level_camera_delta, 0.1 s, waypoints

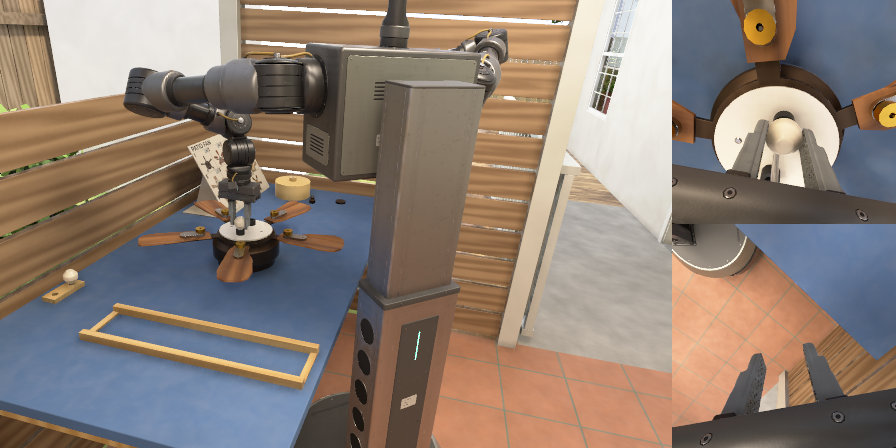R 272 369 1569, 0 100 0, -65 0 76, 40. L -253 529 1238, -1 100 -1, -97 0 24, 33. Base. Camera 1436, 2 39 92, 100 -6 0

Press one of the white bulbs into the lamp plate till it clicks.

R501501500500500500500 L500504500500500500488 B500500500
